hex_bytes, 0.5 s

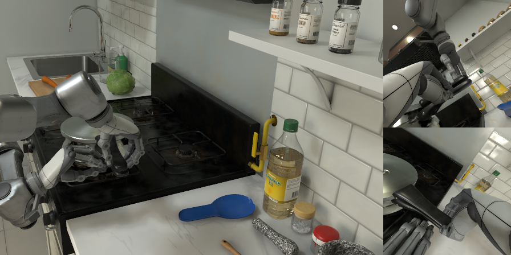R -165 481 900, -11 99 9, 85 5 52, 29, tips 15 27 134, 24 73 135, 6 72 135, -12 68 131. L -214 508 911, 85 26 45, -23 96 -12, 0, tips 17 -44 134, 25 -55 135, 6 -54 135, -12 -55 131. Base. Camera 1561, 2 39 92, 100 -4 0

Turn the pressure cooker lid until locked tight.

7F98147FC8158097B2DC77F4802800800800800800800800800800800800800800800800800FF3800800800800800800800800800800800800800800800
